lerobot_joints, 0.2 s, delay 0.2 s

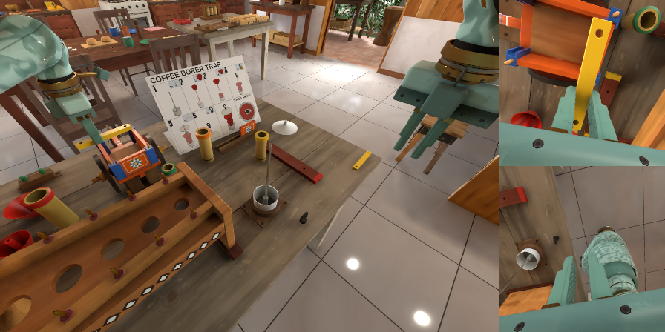R joints 135 57 -107 112 153 -118 140, 431 -272 330, 0 0 -100, -72 -69 0, 16. L joints 99 48 -78 67 129 -126 17, 586 396 234, 0 1 -100, -71 -70 -1, 17. Torso joints 290. Base. Head 0 45. Camera 167 0 548, 71 0 -71, 0 -100 0
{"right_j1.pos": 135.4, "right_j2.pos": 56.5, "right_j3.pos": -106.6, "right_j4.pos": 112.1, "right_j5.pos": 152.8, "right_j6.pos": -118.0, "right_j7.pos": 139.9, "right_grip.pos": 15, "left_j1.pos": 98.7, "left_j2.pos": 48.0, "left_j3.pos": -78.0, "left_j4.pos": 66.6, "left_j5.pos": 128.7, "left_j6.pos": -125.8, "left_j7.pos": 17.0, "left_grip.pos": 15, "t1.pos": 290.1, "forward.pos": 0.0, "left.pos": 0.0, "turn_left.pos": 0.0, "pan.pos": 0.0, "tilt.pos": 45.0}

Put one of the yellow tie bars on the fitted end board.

{"right_j1.pos": 135.4, "right_j2.pos": 56.5, "right_j3.pos": -106.6, "right_j4.pos": 111.9, "right_j5.pos": 152.8, "right_j6.pos": -118.0, "right_j7.pos": 139.9, "right_grip.pos": 15, "left_j1.pos": 97.2, "left_j2.pos": 46.5, "left_j3.pos": -77.5, "left_j4.pos": 65.5, "left_j5.pos": 126.8, "left_j6.pos": -124.1, "left_j7.pos": 15.5, "left_grip.pos": 0, "t1.pos": 290.1, "forward.pos": 0.0, "left.pos": 0.0, "turn_left.pos": 0.0, "pan.pos": 0.0, "tilt.pos": 45.0}
